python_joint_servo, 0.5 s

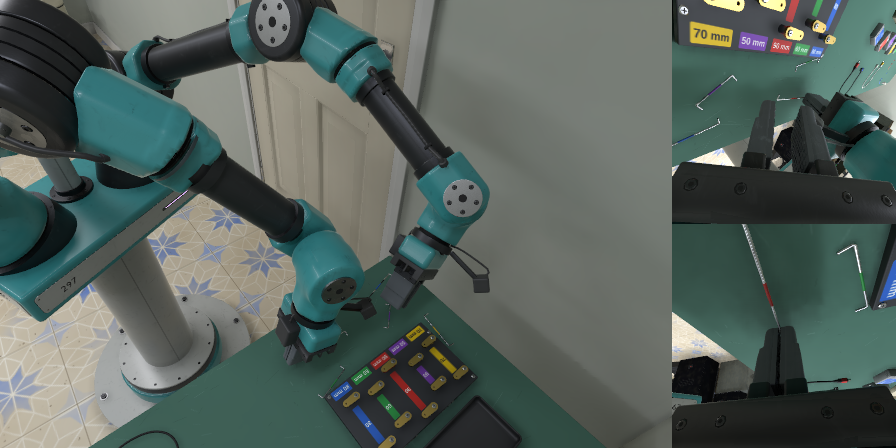R joints -20 58 96 -38 56 -10, 626 -75 33, -15 -28 -95, 88 -48 0, 1. L joints -6 61 62 25 68 -17, 734 66 93, -18 -67 -72, -15 -71 69, 19. Camera 827 -322 657, -33 62 -71, 87 49 1
right.servo_j([-0.348, 1.007, 1.683, -0.655, 0.972, -0.176])
right.gripper.move(0.001)
left.servo_j([-0.108, 1.071, 1.080, 0.443, 1.184, -0.289])
left.gripper.move(0.019)

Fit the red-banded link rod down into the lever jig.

right.servo_j([-0.361, 1.002, 1.581, -0.496, 1.079, 0.000])
right.gripper.move(0.000)
